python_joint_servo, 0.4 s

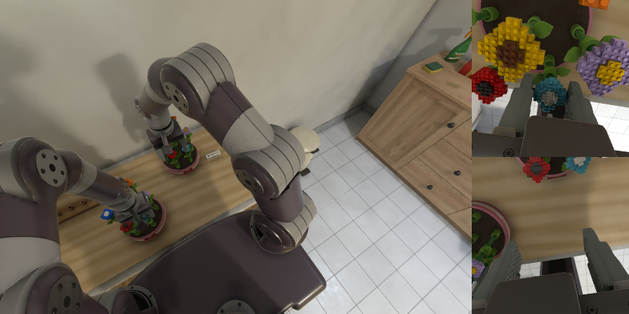R joints -19 24 24 89 0 43 19, 453 -55 269, 0 0 -100, 0 -100 0, 70. L joints -12 12 51 104 -1 12 13, 338 128 157, 1 0 -100, 0 -100 0, 37. Torso joints 820. Base. Camera -1 -36 881, 45 -27 -85, -51 -86 0
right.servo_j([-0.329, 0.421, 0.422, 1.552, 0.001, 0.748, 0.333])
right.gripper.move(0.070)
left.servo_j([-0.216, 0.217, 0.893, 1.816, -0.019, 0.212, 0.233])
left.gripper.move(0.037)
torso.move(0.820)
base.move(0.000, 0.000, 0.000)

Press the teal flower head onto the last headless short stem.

right.servo_j([-0.330, 0.416, 0.421, 1.555, 0.000, 0.749, 0.333])
left.servo_j([-0.216, 0.210, 0.897, 1.825, -0.023, 0.204, 0.236])
left.gripper.move(0.052)
